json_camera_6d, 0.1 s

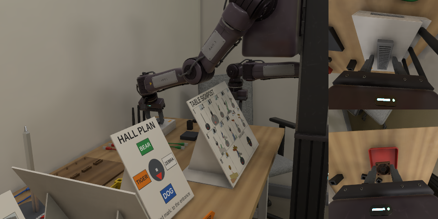R 336 22 1586, 3 97 24, 92 7 -38, 39. L -41 53 1573, 17 80 58, -92 -8 38, 53. Base. Camera 484, -3 -97 -24
{"right": {"position": [0.336, 0.022, 1.586], "rotation": [0.388, -0.228, 0.893, 0.921, 0.067, -0.383], "gripper": 0.039}, "left": {"position": [-0.041, 0.053, 1.573], "rotation": [-0.347, 0.601, -0.720, -0.922, -0.078, 0.379], "gripper": 0.053}, "base": [0.000, 0.000, 0.000]}

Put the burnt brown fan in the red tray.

{"right": {"position": [0.336, 0.027, 1.588], "rotation": [0.388, -0.228, 0.893, 0.921, 0.067, -0.383], "gripper": 0.029}, "left": {"position": [-0.041, 0.048, 1.568], "rotation": [-0.347, 0.601, -0.720, -0.922, -0.078, 0.379], "gripper": 0.053}, "base": [0.000, 0.000, 0.000]}
